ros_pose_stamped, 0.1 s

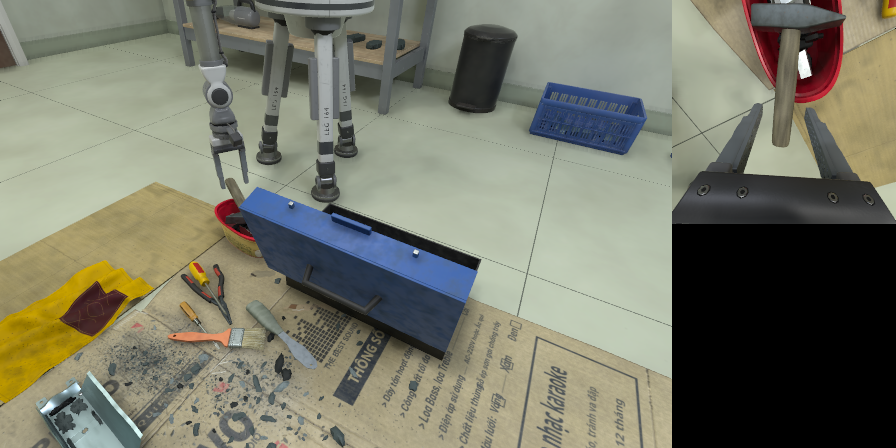R 268 -288 141, 6 3 -100, 23 -97 -2, 54. Camera 1196 -263 696, -76 23 -61, 26 97 4
pose: {position: {x: 0.2683, y: -0.2881, z: 0.1411}, orientation: {x: -0.992, y: -0.117, z: -0.032, w: 0.014}}
gripper: {position: 0.0540}

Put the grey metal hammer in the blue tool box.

pose: {position: {x: 0.2541, y: -0.2903, z: 0.1151}, orientation: {x: -0.993, y: -0.118, z: -0.027, w: 0.012}}
